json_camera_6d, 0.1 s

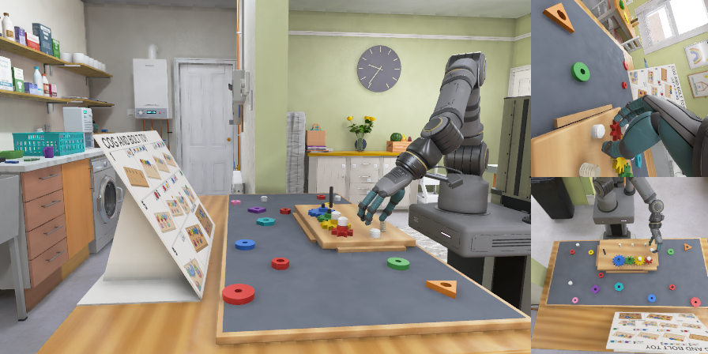R 232 86 747, -25 86 44, -85 2 -53, 36, tips 12 15 105, 18 63 105, 4 64 105. Base. Camera 265, 1 -99 -14
{"arm": {"position": [0.232, 0.086, 0.747], "rotation": [0.468, 0.505, -0.725, -0.846, 0.019, -0.532], "gripper": 0.036, "thumb": [0.012, 0.015, 0.105], "index": [0.018, 0.063, 0.105], "middle": [0.004, 0.064, 0.105]}, "base": [0.000, 0.000, 0.000]}

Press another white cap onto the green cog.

{"arm": {"position": [0.232, 0.081, 0.747], "rotation": [0.473, 0.346, -0.810, -0.869, 0.031, -0.494], "gripper": 0.036, "thumb": [0.012, 0.015, 0.105], "index": [0.018, 0.063, 0.105], "middle": [0.004, 0.064, 0.105]}, "base": [0.000, 0.000, 0.000]}
